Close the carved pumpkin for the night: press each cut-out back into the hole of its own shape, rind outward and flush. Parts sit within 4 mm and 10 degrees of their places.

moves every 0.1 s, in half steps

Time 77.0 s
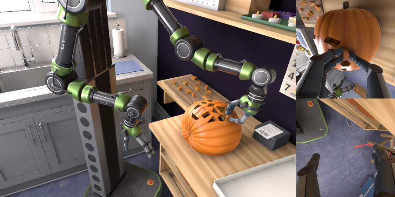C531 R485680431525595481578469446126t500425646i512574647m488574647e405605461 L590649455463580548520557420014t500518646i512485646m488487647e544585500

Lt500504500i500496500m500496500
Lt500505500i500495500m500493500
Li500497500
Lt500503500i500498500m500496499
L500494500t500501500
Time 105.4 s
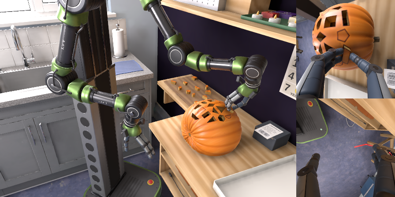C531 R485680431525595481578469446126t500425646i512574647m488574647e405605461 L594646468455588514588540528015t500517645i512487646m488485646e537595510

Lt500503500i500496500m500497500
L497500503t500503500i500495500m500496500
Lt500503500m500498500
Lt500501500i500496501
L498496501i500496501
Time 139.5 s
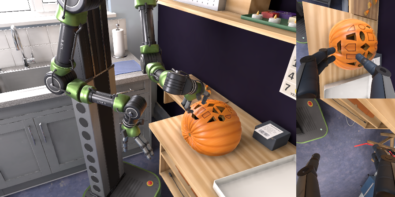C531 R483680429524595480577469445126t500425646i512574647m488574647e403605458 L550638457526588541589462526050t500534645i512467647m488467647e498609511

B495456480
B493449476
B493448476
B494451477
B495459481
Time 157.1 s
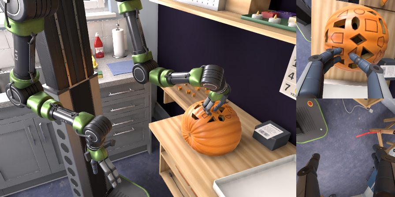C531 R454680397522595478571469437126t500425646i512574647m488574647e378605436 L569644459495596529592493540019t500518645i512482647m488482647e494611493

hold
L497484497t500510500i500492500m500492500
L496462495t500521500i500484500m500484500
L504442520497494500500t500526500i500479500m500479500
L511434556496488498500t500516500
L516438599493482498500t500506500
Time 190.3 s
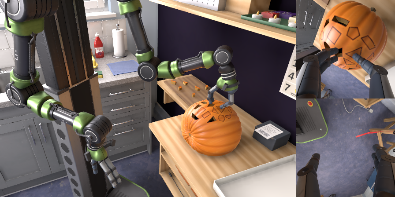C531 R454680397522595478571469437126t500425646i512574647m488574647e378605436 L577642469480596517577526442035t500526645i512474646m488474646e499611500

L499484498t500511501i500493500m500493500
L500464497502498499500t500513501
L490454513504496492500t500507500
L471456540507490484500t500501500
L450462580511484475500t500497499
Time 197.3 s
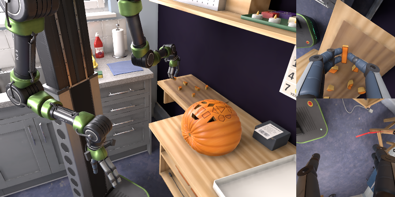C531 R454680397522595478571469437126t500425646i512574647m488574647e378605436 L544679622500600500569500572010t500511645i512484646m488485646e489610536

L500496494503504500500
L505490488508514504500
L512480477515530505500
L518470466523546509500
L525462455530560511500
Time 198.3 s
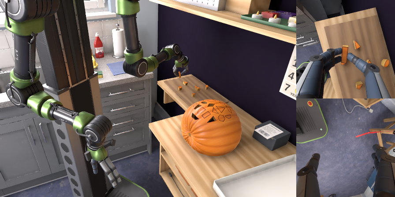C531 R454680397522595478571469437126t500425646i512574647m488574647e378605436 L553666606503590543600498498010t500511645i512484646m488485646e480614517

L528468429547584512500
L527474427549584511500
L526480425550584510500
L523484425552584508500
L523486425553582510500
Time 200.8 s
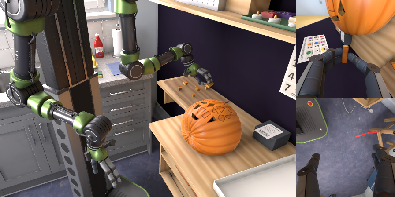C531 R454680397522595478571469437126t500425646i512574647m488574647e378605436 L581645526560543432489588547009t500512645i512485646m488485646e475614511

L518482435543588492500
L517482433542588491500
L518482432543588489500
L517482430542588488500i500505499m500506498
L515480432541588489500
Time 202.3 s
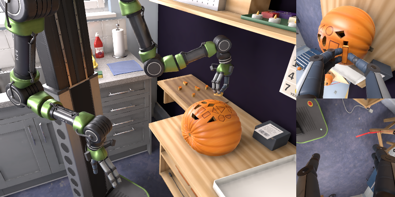C531 R454680397522595478571469437126t500425646i512574647m488574647e378605436 L586640495477586455579544543010t500512645i512485646m488485646e503610511

L497500500500500500500
hold
hold
hold
L497498500
L496498501
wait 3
L493506498500502500500
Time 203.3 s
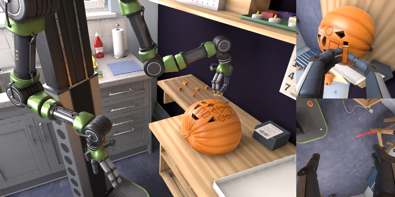C531 R454680397522595478571469437126t500425646i512574647m488574647e378605436 L586640495477586455579544543010t500512645i512485646m488485646e503610511

L489512493500504500500
L488514492t500493498i500506497m500507497
L491512492
L495508497
L496504498
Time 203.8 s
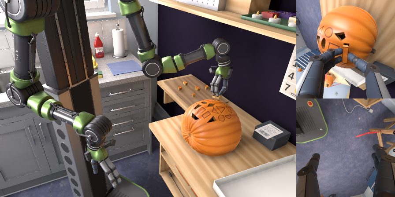C531 R454680397522595478571469437126t500425646i512574647m488574647e378605436 L585643493476586455579544542010t500512645i512485645m488486646e501611510

hold
hold
hold
L497498500504496492500
L496498498507494486500
L496498498505494488500
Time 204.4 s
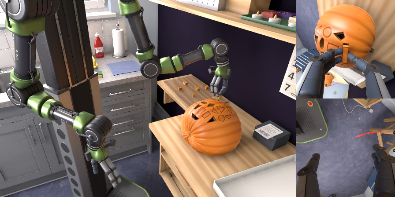C531 R454680397522595478571469437126t500425646i512574647m488574647e378605436 L585643493481588457580539545010t500512645i512485645m488486646e499611510

L496498498
hold
hold
hold
hold
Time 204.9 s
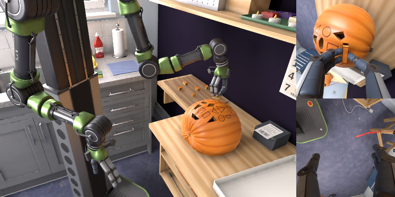C531 R454680397522595478571469437126t500425646i512574647m488574647e378605436 L585643493483589457581538546010t500512645i512485645m488486646e497612510

L497500500500500497500
L497502497502500496500
L495508494
L494514492
L495514494
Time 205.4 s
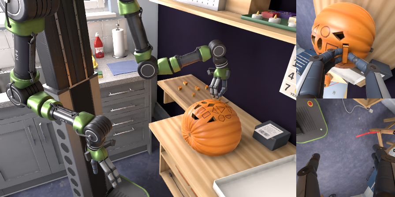C531 R454680397522595478571469437126t500425646i512574647m488574647e378605436 L584645492484589458581536546010t500512645i512485645m488486646e496612510

L496510495
hold
hold
hold
Lt500494498i500504499m500504499
Lt500498500i500501500m500501500
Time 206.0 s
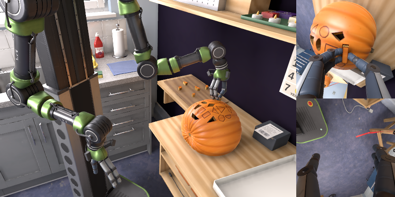C531 R454680397522595478571469437126t500425646i512574647m488574647e378605436 L584646491484589458581536546010t500512646i512485645m488486646e495612510

Lt500501500i500499500m500499500
Lt500502500i500498500m500498500
Lt500503500i500497500m500497500
Lt500503500i500497500m500497500
Lt500505500
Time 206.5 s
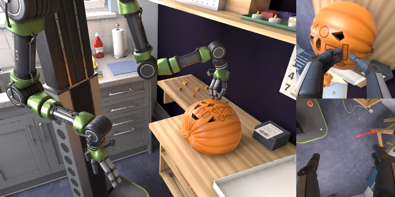C531 R454680397522595478571469437126t500425646i512574647m488574647e378605436 L584646491484589458581536546017t500516646i512482646m488482646e495612510

Li500500501m500499500
hold
Li500500501
L498498501
L500488506
L498480510
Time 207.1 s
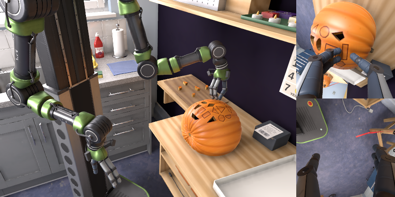C531 R454680397522595478571469437126t500425646i512574647m488574647e378605436 L585645492484589458581536546021t500520646i512481647m488482646e496612510

L483474501
L465480490
L464496483
L477508485
L488516489
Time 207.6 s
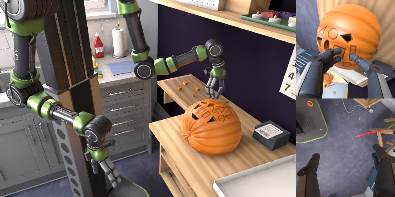C531 R454680397522595478571469437126t500425646i512574647m488574647e378605436 L580644490484589458581536546021t500520646i512481647m488482646e492613509

L494514492
L496510495
Lt500501500
Lt500502500
hold
Lt500503501
L496502498t500507501i500495500m500495501
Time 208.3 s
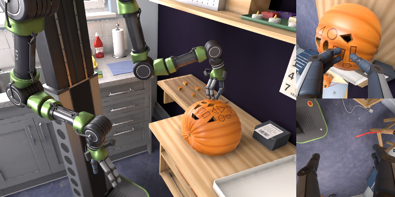C531 R454680397522595478571469437126t500425646i512574647m488574647e378605436 L580645490485590458581535546020t500519645i512481647m488482646e491613509

L500486506t500518501i500487500m500487501
L506470519t500523501i500485500m500485501
L520466548502492499500t500515500m500489500
L528474576505482496500t500503500
L527496590513470500500t500497500
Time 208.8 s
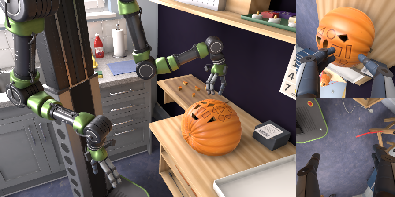C531 R454680397522595478571469437126t500425646i512574647m488574647e378605436 L582640496487590458579535550055t500539646i512467647m488467647e494612510

L519510587515460505500t500496500
L502516561512458514500
L489514533503462519500
L485508513500474516500
L490502503499488508500
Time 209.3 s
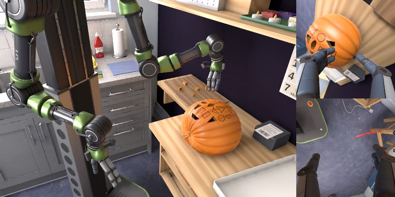C531 R454680397522595478571469437126t500425646i512574647m488574647e378605436 L584643509490591460559538571052t500535646i512466647m488466647e497612512

hold
hold
hold
B496502503
B486510511
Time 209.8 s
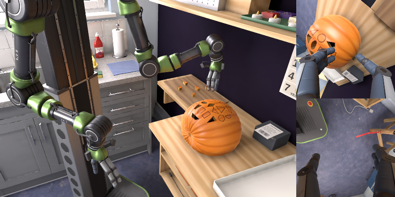C531 R454680398522595479571469437126t500425646i512574647m488574647e378605436 L583643510489591461557538573052t500535646i512466647m488466647e497612513

B474519522
B466524529
B466524529
B474519522
B487509511
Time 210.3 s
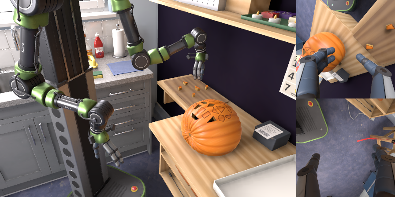C531 R452679421524595479576468444126t500425646i512574647m488574647e374605450 L570643545493591458551539577052t500535646i512466647m488466647e486612536

hold
hold
hold
hold
hold
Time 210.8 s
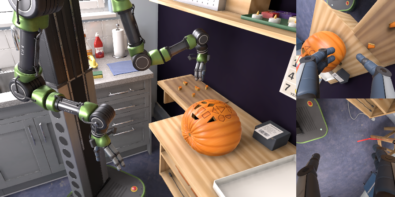C531 R454681417524595481577469444126t500425646i512574647m488574647e374605449 L572643540493591460551538577052t500535646i512466647m488466647e486612536

hold
hold
hold
hold
hold
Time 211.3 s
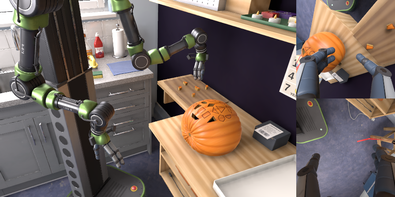C531 R453680418524595480577469444126t500425646i512574647m488574647e374605450 L571643542493591459551538577052t500535646i512466647m488466647e485612537

hold
L498508513506490500500
L498520525511480504500
L500538540518466506500
L500550550524456506500
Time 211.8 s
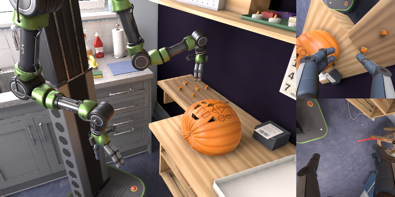C531 R453680419524595480577469444126t500425646i512574647m488574647e374605450 L572647547496594465538533586052t500535646i512466647m488466647e485612537

L502562561529444507500
L503572571532434510500
L501578578532430510500
L499580582532428510500
L498576578528432508500
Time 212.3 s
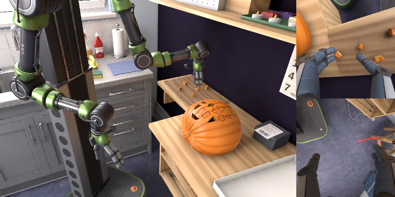C531 R453680418524595480577469444126t500425646i512574647m488574647e374605450 L572664563501599487488513598052t500535646i512466647m488466647e488611537

L497568571525438505500
L495556556520450504500
L495546544515462503500
L496540527510476502500
L498534513
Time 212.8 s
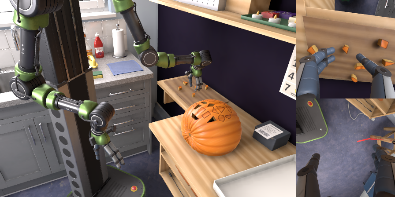C531 R453680418524595480577469444126t500425646i512574647m488574647e374605450 L572676574500600499458501591052t500535646i512466647m488466647e496608540

L497526503
L497514500
hold
hold
hold
L499514498t500495500i500505500m500505500
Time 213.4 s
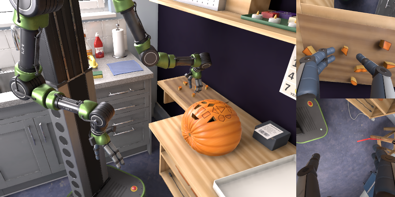C531 R453680418524595480577469444126t500425646i512574647m488574647e374605450 L572679574500600500457500590052t500535646i512466647m488466647e497608540

L499530498502498499500
L499540498t500495500i500506500m500505500
L497540500t500495500i500506500m500506500
L497532500t500495500i500506500m500506500
L497522500t500495500i500506500m500506500
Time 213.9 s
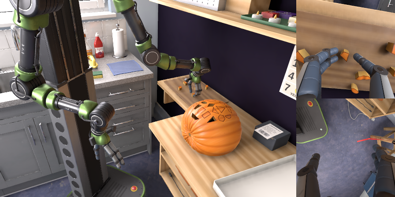C531 R453680418524595480577469444126t500425646i512574647m488574647e374605450 L572688574500600500456500590035t500527646i512475647m488475647e499607541

L497512500t500495500i500506500m500506500
Lt500495500i500506500m500506500
Lt500495500i500506500m500506500
Lt500495500i500506500m500506500
Lt500495500i500506500m500506500
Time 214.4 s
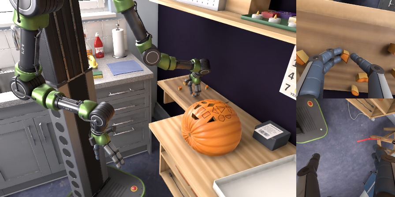C531 R453680418524595480577469444126t500425646i512574647m488574647e374605450 L572689574500600500456500590019t500520646i512483647m488483647e499607541

Lt500495500i500506500m500506500
Lt500495500i500506500m500506500
Lt500495500i500506500m500506500
Lt500500499i500506499m500501499
L497494500t500496498i500503498m500504498
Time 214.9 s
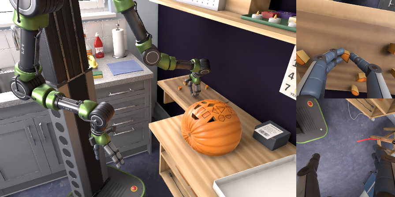C531 R453680418524595480577469444126t500425646i512574647m488574647e374605450 L572689574500600500456500590011t500517646i512489648m488488647e499607541

L497488500t500493497i500504497m500506497
L497472500t500492497m500505498
L497460500
L497454500
L497460500t500494498i500505498m500505498
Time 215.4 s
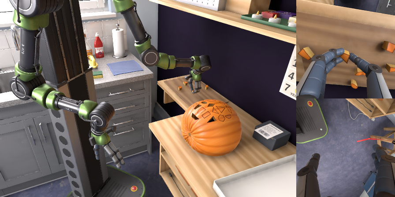C531 R453680418524595480577469444126t500425646i512574647m488574647e374605450 L572682574500600500456500590010t500515645i512488646m488488647e497608540

L497474500
hold
hold
hold
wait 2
L502492490496488495500
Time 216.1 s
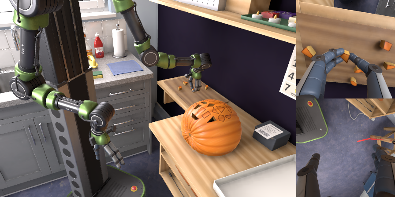C531 R453680418524595480577469444126t500425646i512574647m488574647e374605450 L572680574500600500456500590010t500515645i512488646m488488647e497608540

L509484479492476488500
L516476466487460482500
L518470453482446476500
L517470443475434474500
L517472436471424472500t500493498i500506498m500506498
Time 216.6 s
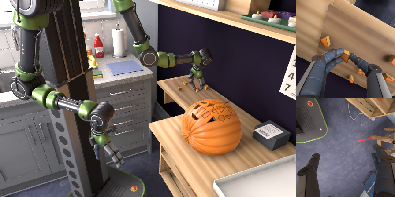C531 R453680418524595480577469444126t500425646i512574647m488574647e374605450 L577675565518598492428519567010t500515645i512488646m488488647e496608540

L513482432466418476500t500492498m500507498
L509492430465416480500t500492497i500507498m500508497
L506502427463416484500
L501506423463414490500
L499504419462414496500
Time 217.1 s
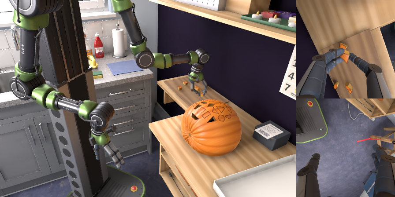C531 R453680418524595480577469444126t500425646i512574647m488574647e374605450 L580674549539591486408540504009t500515645i512489647m488488647e490610539

L498496415462412501500
L497480413461414510500
L497464416460416515500
L495446423458418522500
L493432430456422529500
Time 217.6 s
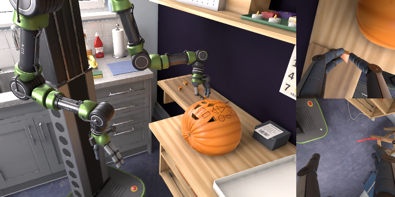C531 R453680418524595480577469444126t500425646i512574647m488574647e374605450 L579667531539591487425522437009t500515645i512489647m488488647e486612536

L491420437450426534500
L488414442449430538500
L483414443447434543500
L480418443447438545500
L478428437448444547500
